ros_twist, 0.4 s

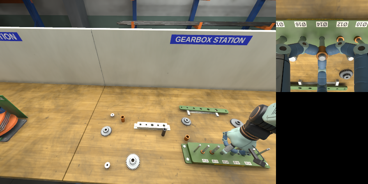R 291 -208 89, -1 1 -100, 50 87 0, 16, tips 0 -16 131, 15 8 131, -14 8 131. Base. Camera 58 215 646, 75 4 -66, 6 -100 0

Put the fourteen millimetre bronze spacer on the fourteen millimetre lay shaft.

twist: {linear: {x: 0.002, y: -0.002, z: -0.113}, angular: {x: 0.00, y: 0.00, z: 0.00}}
gripper: {position: 0.002}
thumb: {thumb_x: 0.000, thumb_y: 0.000, thumb_z: 0.000}
index: {index_x: 0.000, index_y: 0.000, index_z: 0.000}
middle: {middle_x: 0.000, middle_y: 0.000, middle_z: 0.000}
cmd_vel: {linear: {x: 0.000, y: 0.000}, angular: {z: 0.000}}
